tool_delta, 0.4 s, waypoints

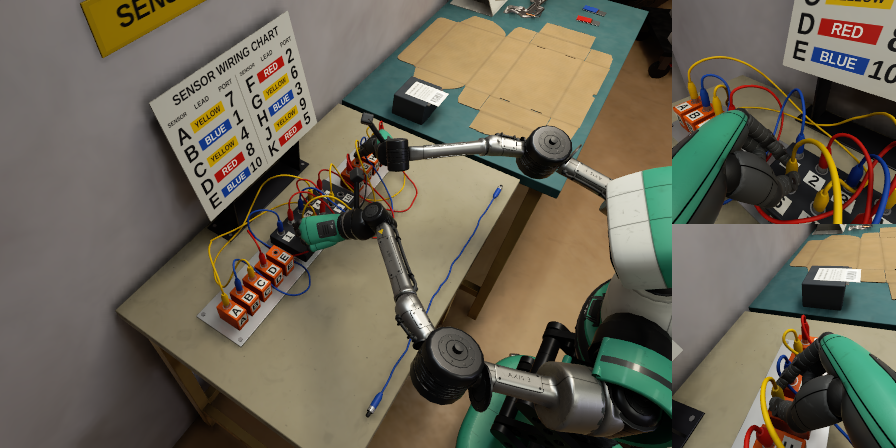R 78 853 936, -59 74 33, 51 2 86, 2, tips 15 35 124, 16 58 126, 6 45 63, -10 43 55, -22 42 51. L -61 870 693, -33 76 56, 92 12 37, 2, tips 17 -35 124, 16 -59 126, 6 -45 62, -10 -43 55, -22 -42 51. Base. Camera 1805, 1 78 63, 100 -2 0

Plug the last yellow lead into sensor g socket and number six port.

R497500504500500500498t501510497i502488496m500500500r500500500l501500501 L500500500500501499498t501489496i502511496m500501501r500500500l500500500 B500500500
